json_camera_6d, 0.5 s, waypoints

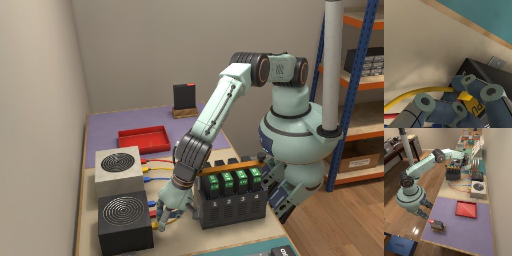R -75 269 952, -31 84 44, -94 -20 -29, 21, tips 0 29 102, 10 8 149, -10 9 148. Base. Camera 757, -2 -87 -49
{"arm": {"position": [-0.075, 0.269, 0.952], "rotation": [0.159, 0.504, -0.849, -0.936, -0.197, -0.292], "gripper": 0.021, "thumb": [0.000, 0.029, 0.102], "index": [0.010, 0.008, 0.149], "middle": [-0.010, 0.009, 0.148]}, "base": [0.000, 0.000, 0.000]}

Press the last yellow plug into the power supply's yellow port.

{"arm": {"position": [-0.075, 0.268, 0.951], "rotation": [0.158, 0.503, -0.850, -0.934, -0.203, -0.294], "gripper": 0.025, "thumb": [0.000, 0.029, 0.102], "index": [0.008, 0.025, 0.150], "middle": [-0.008, 0.000, 0.145]}, "base": [0.000, 0.000, 0.001]}
